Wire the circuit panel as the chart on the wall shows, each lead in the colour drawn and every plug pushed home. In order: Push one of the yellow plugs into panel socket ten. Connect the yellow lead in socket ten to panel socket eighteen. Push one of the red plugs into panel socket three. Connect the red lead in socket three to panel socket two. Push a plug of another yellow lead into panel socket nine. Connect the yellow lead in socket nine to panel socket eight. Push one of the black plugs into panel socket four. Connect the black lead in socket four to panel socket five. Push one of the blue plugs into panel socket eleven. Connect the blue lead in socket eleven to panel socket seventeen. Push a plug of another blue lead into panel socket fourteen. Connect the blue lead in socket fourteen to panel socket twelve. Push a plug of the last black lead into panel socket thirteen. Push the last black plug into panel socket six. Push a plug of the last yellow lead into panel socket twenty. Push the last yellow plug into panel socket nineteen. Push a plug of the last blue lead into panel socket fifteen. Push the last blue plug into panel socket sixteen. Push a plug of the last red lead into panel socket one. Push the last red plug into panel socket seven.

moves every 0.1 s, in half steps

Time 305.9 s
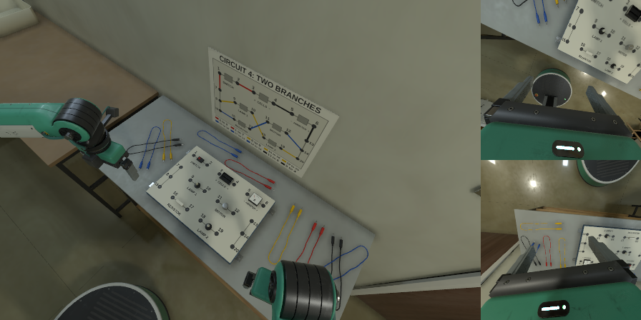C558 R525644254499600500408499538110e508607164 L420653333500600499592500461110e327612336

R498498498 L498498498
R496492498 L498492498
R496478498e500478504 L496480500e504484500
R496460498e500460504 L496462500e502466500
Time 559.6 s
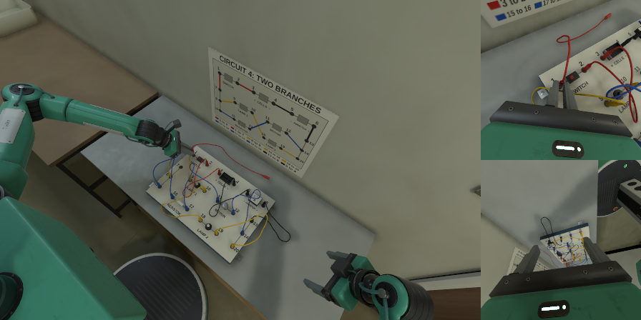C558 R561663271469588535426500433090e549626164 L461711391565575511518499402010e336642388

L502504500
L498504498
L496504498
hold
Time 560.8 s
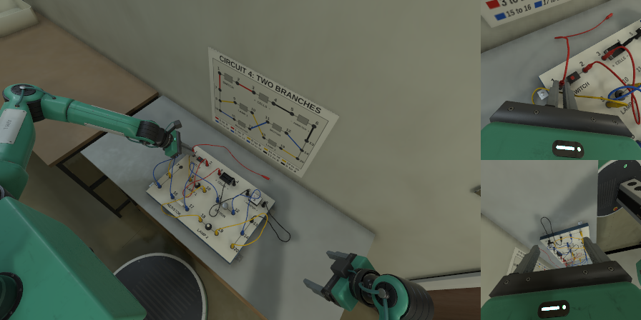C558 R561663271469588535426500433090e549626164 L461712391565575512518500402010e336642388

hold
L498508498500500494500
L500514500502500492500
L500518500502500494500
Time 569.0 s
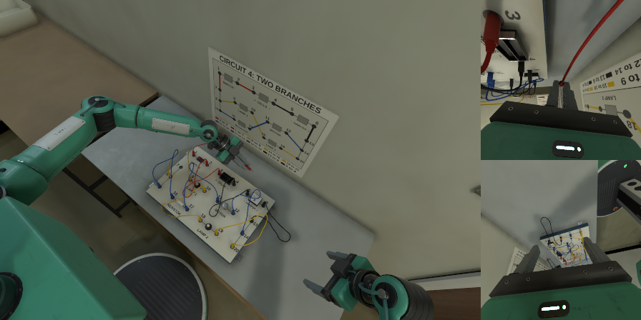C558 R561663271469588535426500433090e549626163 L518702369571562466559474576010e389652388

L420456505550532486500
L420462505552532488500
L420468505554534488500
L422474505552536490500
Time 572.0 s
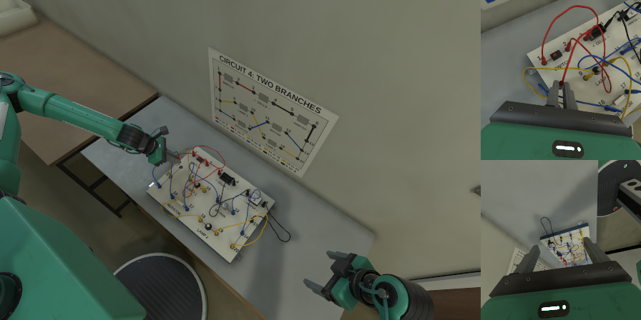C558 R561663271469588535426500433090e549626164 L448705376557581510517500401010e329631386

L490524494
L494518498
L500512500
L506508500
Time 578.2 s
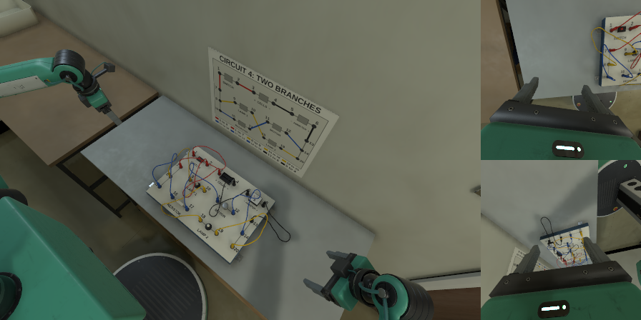C558 R561663271469588535426500433090e549626164 L394664399514599510561500420090e297624366

done
